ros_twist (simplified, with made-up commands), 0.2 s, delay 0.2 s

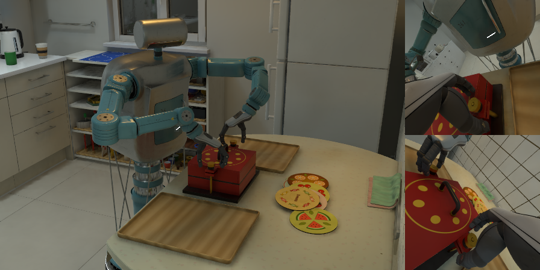R 476 -168 896, 0 0 -100, 81 59 0, 65, tips 15 8 124, 24 86 126, 6 89 125. L 426 78 897, 0 0 -100, 60 80 -1, 70, tips 15 -4 124, 24 -89 125, 6 -89 125. Base. Camera 1369 -1509 1614, -53 77 -35, 82 57 -1

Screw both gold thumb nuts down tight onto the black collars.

right_twist: {linear: {x: 0.001, y: 0.000, z: 0.014}, angular: {x: 0.00, y: 0.00, z: 0.00}}
right_gripper: {position: 0.070}
right_thumb: {thumb_x: 0.000, thumb_y: 0.000, thumb_z: 0.000}
right_index: {index_x: 0.000, index_y: 0.000, index_z: 0.000}
right_middle: {middle_x: 0.000, middle_y: 0.000, middle_z: 0.000}
left_twist: {linear: {x: 0.000, y: 0.000, z: 0.012}, angular: {x: 0.00, y: 0.00, z: 0.00}}
left_gripper: {position: 0.070}
left_thumb: {thumb_x: 0.000, thumb_y: 0.000, thumb_z: 0.000}
left_index: {index_x: 0.000, index_y: 0.000, index_z: 0.000}
left_middle: {middle_x: 0.000, middle_y: 0.000, middle_z: 0.000}
cmd_vel: {linear: {x: 0.000, y: 0.000}, angular: {z: 0.00}}
